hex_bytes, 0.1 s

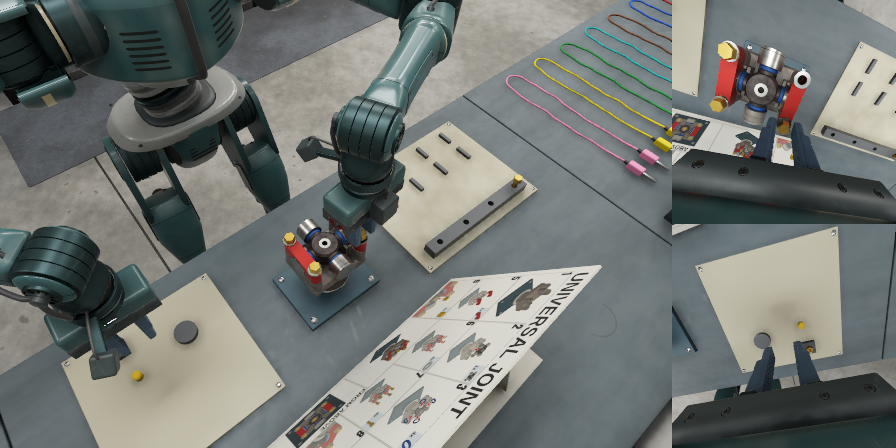R -270 599 209, 0 100 -1, -78 0 -63, 27. L 42 559 359, 1 100 1, 69 -1 72, 22. Base. Camera 716, 1 83 55, 100 -1 0

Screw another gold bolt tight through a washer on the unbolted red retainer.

800800800800800800C03800800800803801536CC5800800800
